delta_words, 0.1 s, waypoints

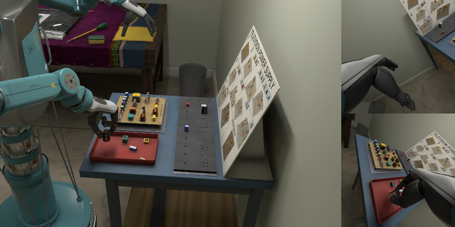R -175 582 758, 0 100 0, 83 0 56, 7, tips 15 32 124, 15 63 125, 6 44 63. L -122 484 1292, 0 100 0, -99 0 -11, 96, tips 15 12 123, 21 -106 124, 4 -106 125. Base. Camera 654, 1 56 83, 100 -2 0

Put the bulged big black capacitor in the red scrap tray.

R down 12 away 1 cw 1 close 7t501513496i502488496m500500500 L right 0 B500500500
